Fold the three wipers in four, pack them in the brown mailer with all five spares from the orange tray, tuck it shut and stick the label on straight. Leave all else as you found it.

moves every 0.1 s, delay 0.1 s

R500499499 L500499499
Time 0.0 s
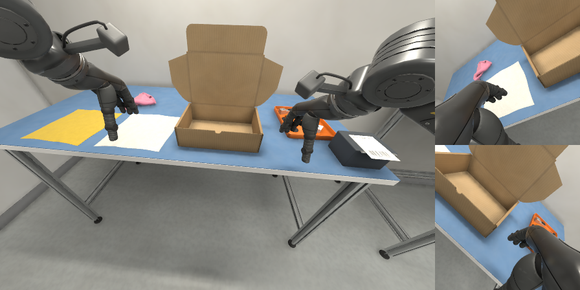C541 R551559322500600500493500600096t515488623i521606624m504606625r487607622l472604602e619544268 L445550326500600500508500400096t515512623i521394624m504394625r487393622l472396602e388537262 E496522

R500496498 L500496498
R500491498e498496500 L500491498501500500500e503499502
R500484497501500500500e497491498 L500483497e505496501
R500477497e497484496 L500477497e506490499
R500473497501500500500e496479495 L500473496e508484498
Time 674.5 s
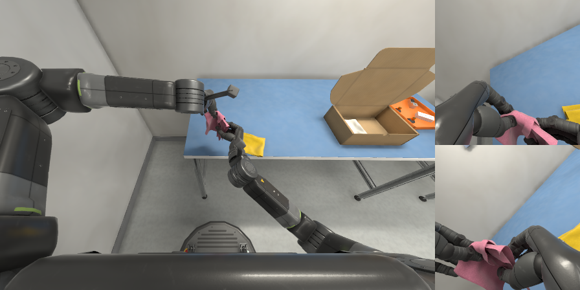C554 R504609350430515570571500570011t516532625i521558626m504558625r487556622l472564609e577630253 L497596355522596516506515401000t517460625i523447627m508449626r488453622l472452609e411542306 E500552

Rt500506500i500494500m500494500r500494499l500494500
Rt500507500i500493499m500494500l500494500
Rt500508499m500494499l500494500
Rt501512496i499492497m501496498l500493500
Rt503529488i498483493m501492495
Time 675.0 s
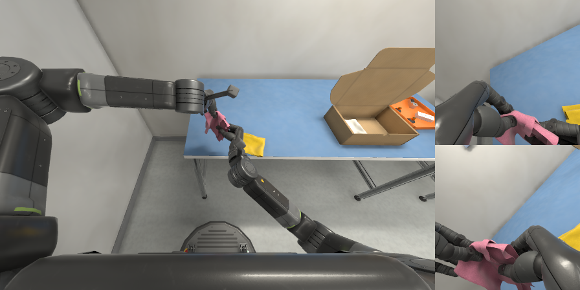C554 R504609350430515570571500570000t515537626i522552626m503551627r487548621l472554610e577630253 L497596355522596516506515401000t517460625i523447627m508449626r488453622l472452609e411542306 E500552

Rt505543477i496475488m502488493
Rt507547473i499472486m501486492
hold
hold
Ri497473486
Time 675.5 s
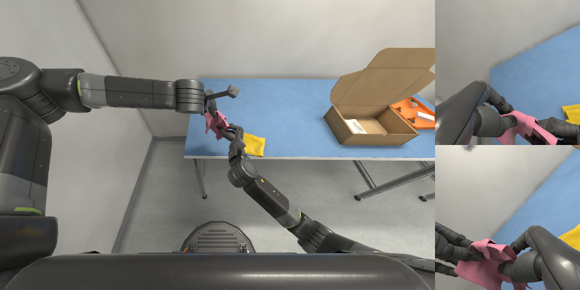C554 R504609350430515570571500570000t516538626i521552626m509552627r487548621l472549610e577630253 L497596355522596516506515401000t517460625i523447627m508449626r488453622l472452609e411542306 E500552

hold
hold
Rm496485492
hold
hold
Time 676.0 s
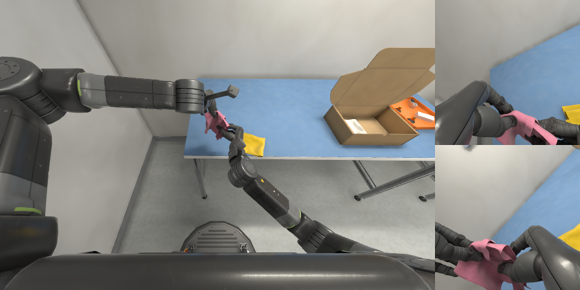C554 R504609350430515570571501570000t516538626i522552626m508553627r487548621l472549610e577630253 L497596355522596516506515401000t517460625i523447627m508449626r488453622l472452609e411542306 E500552

hold
hold
hold
hold
hold
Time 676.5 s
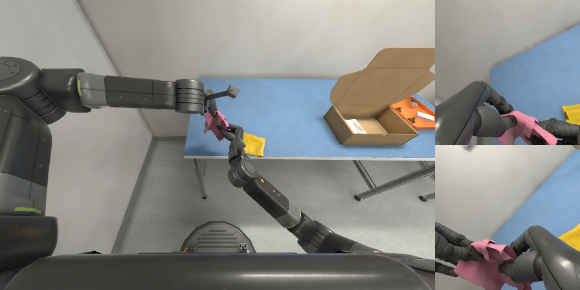C554 R504609350430515570571500570000t516538626i522552626m505552627r487547621l472549610e577630253 L497596355522596516506515401000t517460625i523447627m508449626r488453622l472452609e411542306 E500552

hold
hold
hold
hold
hold
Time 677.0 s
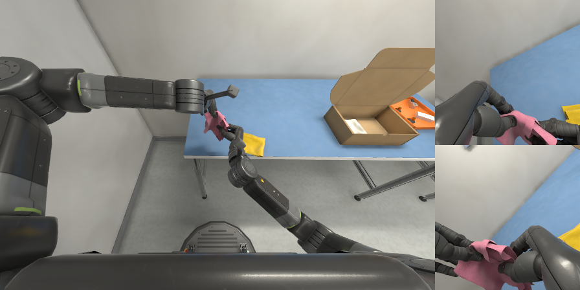C554 R504609350430515570571501570000t516538626i522552626m505552627r487547621l472549610e577630253 L497596355522596516506515401000t517460625i523447627m508449626r488453622l472452609e411542306 E500552

hold
hold
hold
hold
hold
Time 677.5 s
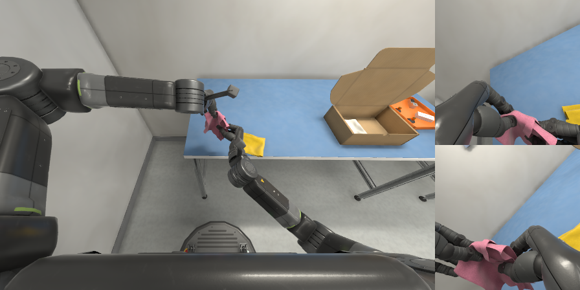C554 R504609350430515570571500570000t516538626i522552626m505552627r487547621l472549610e577630253 L497596355522596516506515401000t517460625i523447627m508449626r488453622l472452609e411542306 E500552

hold
hold
hold
hold
hold
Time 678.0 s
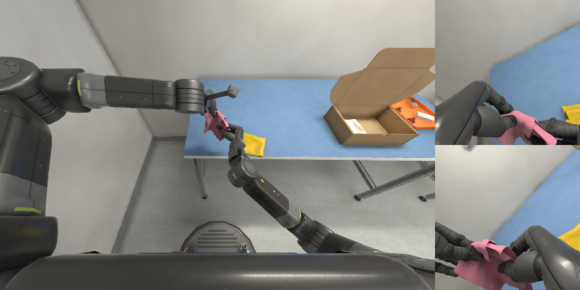C554 R504609350430515570571500570000t516538626i522552626m505552627r487547621l472549610e577630253 L497596355522596516506515401000t517460625i523447627m508449626r488453622l472452609e411542306 E500552

hold
hold
hold
hold
hold
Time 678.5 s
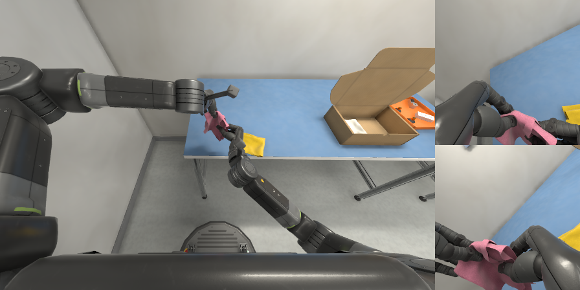C554 R504609350430515570571500570000t516538626i522552626m505552627r487547621l472549610e577630253 L497596355522596516506515401000t517460625i523447627m508449626r488453622l472452609e411542306 E500552

hold
hold
hold
hold
hold
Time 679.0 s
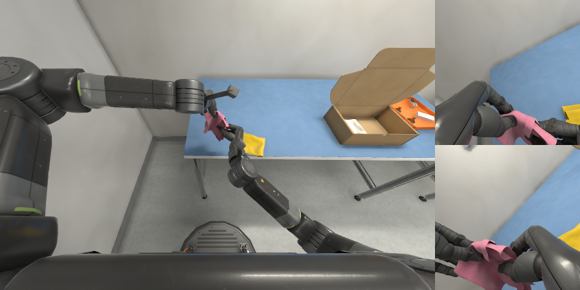C554 R504609350430515570571501570000t516538626i522552626m505552627r487547621l472549610e577630253 L497596355522596516506515401000t517460625i523447627m508449626r488453622l472452609e411542306 E500552

hold
hold
hold
hold
hold
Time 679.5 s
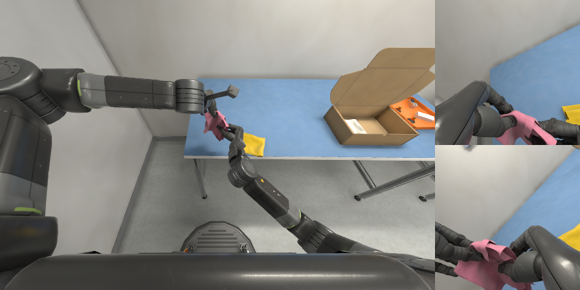C554 R504609350430515570571500570000t516539626i522552626m505552627r487547621l472549610e577630253 L497596355522596516506515401000t517460625i523447627m508449626r488453622l472452609e411542306 E500552

hold
hold
hold
hold
hold
hold
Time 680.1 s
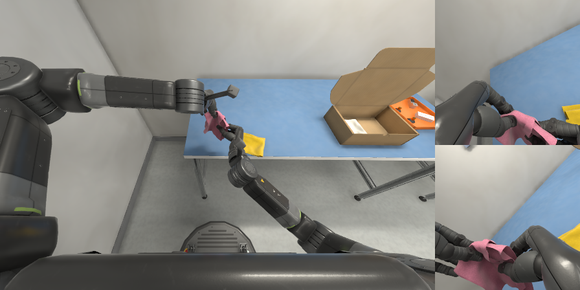C554 R504609350430515570571500570000t516539626i522552626m505552627r487547621l472549610e577630253 L497596355522596516506515401000t517460625i523447627m508449626r488453622l472452609e411542306 E500552

hold
hold
hold
hold
hold
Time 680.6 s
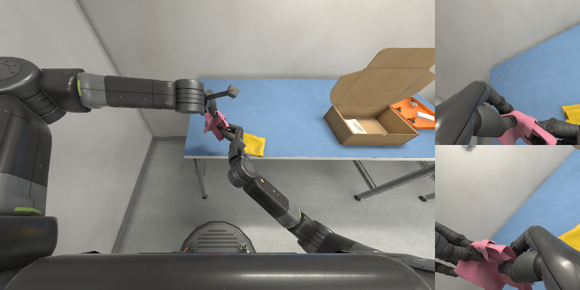C554 R504609350430515570571500570000t516539626i522552626m505552627r487547621l472549610e577630253 L497596355522596516506515401000t517460625i523447627m508449626r488453622l472452609e411542306 E500552

hold
hold
hold
hold
R501498499499500498500 L500498500499499498500
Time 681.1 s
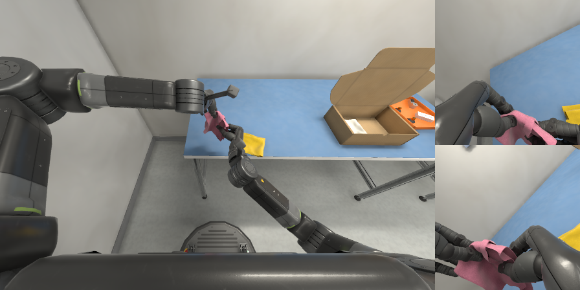C554 R504609350430515570571501570000t516538626i522552626m505552627r487547621l472549610e577630253 L497596355522596516506515401000t517460625i523447627m508449626r488453622l472452609e411542306 E500552

R502496499496498496500 L499498500496498496500
R502494499494497494500 L498498501494497494500
R503494499493496492500 L498498501493496493500
R503493499493496492500 L498498501493496492500
R503492499492495491500 L498498500493495491500
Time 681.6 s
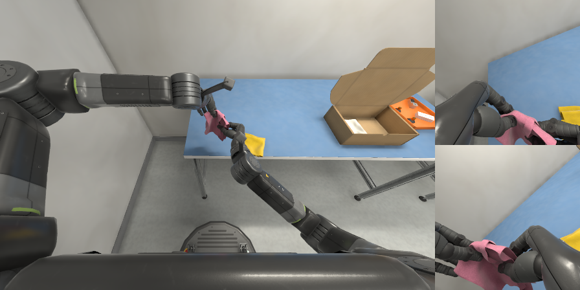C554 R505608350430525567569500573000t516538626i522552626m505552627r487547621l472549610e579628257 L496596355528595511511508401000t517460625i523447627m508449626r488453622l472452609e409543305 E500552

R503491499492495490500e512486524 L497499500492495490500e492503496
R503491499492495490500 L498498500491495490500
R504491499491495489500 L498499500491495489500
R503491499491494489500 L498499499491494489500
R503490499491494488500 L497500499492494488500
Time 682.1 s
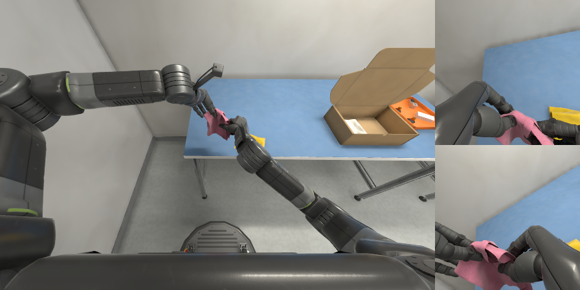C554 R507605349431547555562500579000t516539626i522552626m505552627r487547621l472549610e584622268 L496596355545589499520489403000t517459625i523447627m508449626r488453622l472452609e405545303 E500552

R503490499491494488500 L498499499492494488500
R503490499492494487500 L498500498492494488500
R503490499492494488500 L499499497492495488500
R503491499492494488500 L499501497492495488500
R502491499493494488500e500481523 L499500497493495488500
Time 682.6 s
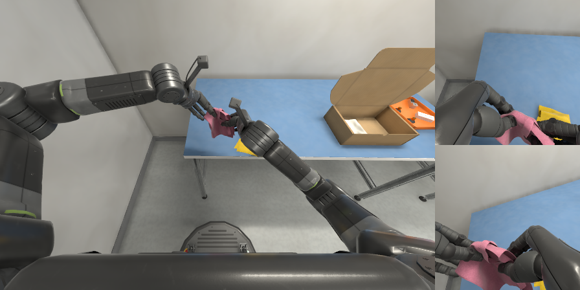C554 R508601349438567540553500584000t516539626i522552626m505552627r487547621l472549610e585614280 L496595354563578493525472407000t517459625i523446627m508449626r488453622l472452609e401550301 E500552

R502492499494495488500 L499501497493495489500
R502493499494495489500 L500500496494495489500
R502493499494496490500 L501501496495496490500
R502493499495496491500 L500501496495496491500e493505495
R502494499496496492500 L501500497496496492500
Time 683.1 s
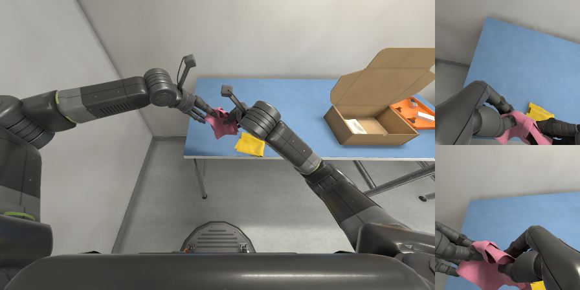C554 R510599348449582527546500589000t516539626i522552626m505552627r487547621l472549610e584605289 L496596353576564491526457413000t517459625i523446627m508448626r488453622l472452609e397555298 E500552

R501495499497497493500 L501500497497497493500
R501496499498498495500 L501500497498498495500
L500499498
hold
hold
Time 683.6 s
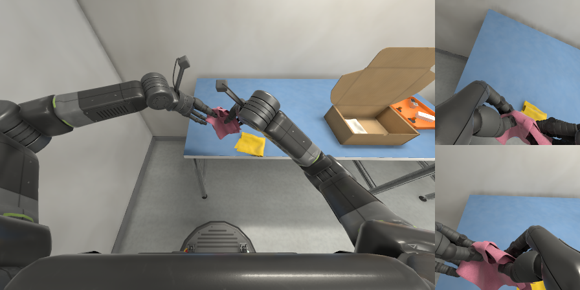C554 R510597348455587522543499590000t516539626i522552626m505552627r487547621l472549610e582601294 L497595352582557492525452416000t517459625i523446627m508448626r488453622l472452609e395556296 E500552

hold
L500499500t504457474i496528486l500499500
Lt502469484i497518492m496507495r499494500l499494501
L499498500t500495495i498500497m497494498r500487500l499485501
Lt499515499i500487499m498487499r500479500l500478500
L499498500t500519500i502483500m499485500l501484500
Lt500519502i501485500m499486501l501492499
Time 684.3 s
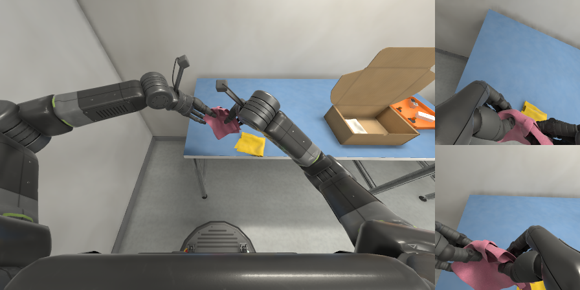C554 R510597348455587522543499590000t516539626i522552626m505552627r487547621l472549610e582601293 L496595352582557492525452416002t515460623i520443625m505442624r487440622l471437610e394556296 E500552

L499498500t500507500i500495499m499494500r500496500l501497499
L499498499t500501500i500501499m500498500
hold
hold
hold
